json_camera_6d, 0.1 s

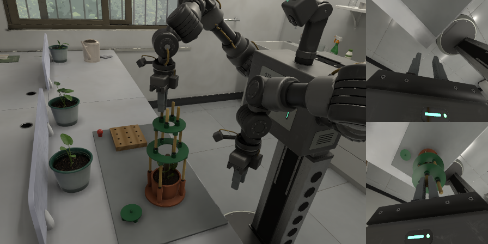R -69 -48 871, -8 87 49, 28 -45 85, 9. L 164 176 784, -8 87 49, 60 -35 72, 30. Base. Camera 773, 8 -87 -49
{"right": {"position": [-0.069, -0.048, 0.871], "rotation": [-0.956, -0.204, 0.209, 0.282, -0.451, 0.847], "gripper": 0.009}, "left": {"position": [0.164, 0.176, 0.784], "rotation": [-0.796, -0.355, 0.490, 0.600, -0.354, 0.718], "gripper": 0.030}, "base": [0.000, 0.000, 0.000]}

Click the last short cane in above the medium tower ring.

{"right": {"position": [-0.069, -0.046, 0.872], "rotation": [-0.956, -0.206, 0.208, 0.282, -0.451, 0.847], "gripper": 0.000}, "left": {"position": [0.164, 0.176, 0.784], "rotation": [-0.796, -0.355, 0.490, 0.600, -0.354, 0.718], "gripper": 0.030}, "base": [0.000, 0.000, 0.000]}
